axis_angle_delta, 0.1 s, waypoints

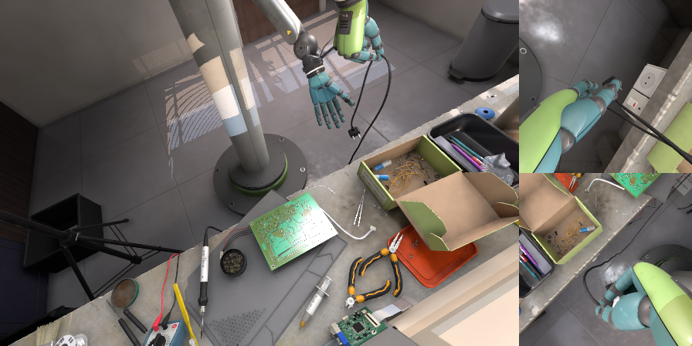R 430 161 793, 34 65 -68, 7 -74 -67, 0, tips 16 43 124, 17 52 126, 7 45 63, -10 43 56, -22 42 51. L 365 134 594, 83 -53 -18, -2 -34 94, 33, tips 68 -88 87, 28 -134 105, 5 -138 116, -21 -130 111, -46 -109 96. Camera 651 -344 1150, -48 25 -84, 68 71 -18

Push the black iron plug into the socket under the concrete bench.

right position: -0.1 0.0 -0.1; rotation: -0.30 0.09 -0.95 0.7; thumb: 0.4 3.0 -1.5; index: 0.7 -3.1 -1.7; middle: 0.0 0.0 0.0; ring: 0.0 -0.1 0.0; little: 0.0 0.0 0.0
left position: 0.5 1.7 -1.1; rotation: -0.11 -0.09 0.99 0.3; gripper: 3.1; thumb: 0.0 0.0 -0.1; index: 0.4 0.5 0.4; ring: 0.0 -0.1 0.0; little: 0.0 0.0 0.0
